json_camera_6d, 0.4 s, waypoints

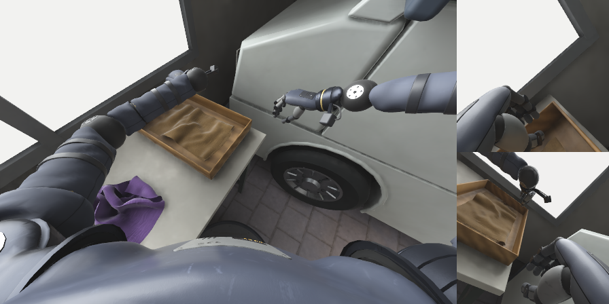R 189 -126 550, -21 36 91, -73 -68 10, 20, tips 15 29 125, 21 64 126, 4 64 126, -12 65 122, -28 67 109. L -214 -281 690, -28 24 93, 64 77 0, 20, tips 15 -29 124, 21 -64 125, 4 -65 125, -13 -64 122, -28 -67 109. Base. Head 3 58. Camera 535, 0 -53 -85
{"right": {"position": [0.189, -0.126, 0.550], "rotation": [-0.651, 0.642, -0.405, -0.729, -0.677, 0.100], "gripper": 0.020, "thumb": [0.015, 0.029, 0.125], "index": [0.021, 0.064, 0.126], "middle": [0.004, 0.064, 0.126], "ring": [-0.012, 0.065, 0.122], "little": [-0.028, 0.067, 0.109]}, "left": {"position": [-0.214, -0.281, 0.690], "rotation": [0.717, -0.592, 0.368, 0.637, 0.771, -0.002], "gripper": 0.020, "thumb": [0.015, -0.029, 0.124], "index": [0.021, -0.064, 0.125], "middle": [0.004, -0.065, 0.125], "ring": [-0.013, -0.064, 0.122], "little": [-0.028, -0.067, 0.109]}, "base": [0.000, 0.000, 0.000], "head": [0.058, 1.011]}

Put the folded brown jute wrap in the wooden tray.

{"right": {"position": [0.189, -0.126, 0.550], "rotation": [-0.651, 0.642, -0.405, -0.729, -0.677, 0.100], "gripper": 0.021, "thumb": [0.015, 0.029, 0.125], "index": [0.021, 0.064, 0.126], "middle": [0.004, 0.064, 0.126], "ring": [-0.012, 0.065, 0.122], "little": [-0.028, 0.067, 0.109]}, "left": {"position": [-0.155, -0.203, 0.685], "rotation": [0.569, -0.700, 0.432, 0.822, 0.505, -0.264], "gripper": 0.054, "thumb": [0.015, -0.012, 0.124], "index": [0.021, -0.081, 0.125], "middle": [0.004, -0.082, 0.125], "ring": [-0.013, -0.081, 0.122], "little": [-0.028, -0.084, 0.110]}, "base": [0.000, 0.000, 0.000], "head": [0.055, 1.010]}
